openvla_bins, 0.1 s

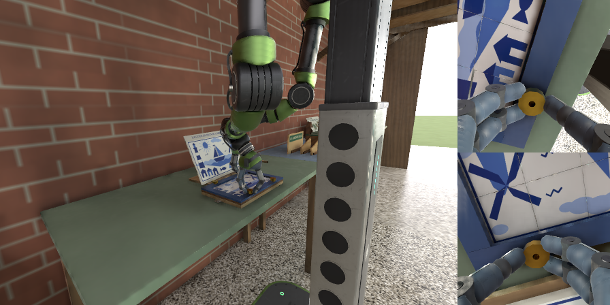R 59 90 1061, 3 98 21, -79 15 -60, 15, tips 0 -16 144, 12 15 146, -12 16 146. L 84 144 802, 3 98 22, 88 8 -47, 15, tips 0 17 145, 12 -17 146, -12 -15 146. Base. Camera 358, -3 -98 -21

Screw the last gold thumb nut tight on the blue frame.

128 128 128 130 171 136 0 128 128 128 128 128 128 128 128 128 128 128 128 129 171 138 2 128 128 128 128 128 128 128 128 128 128 128 128
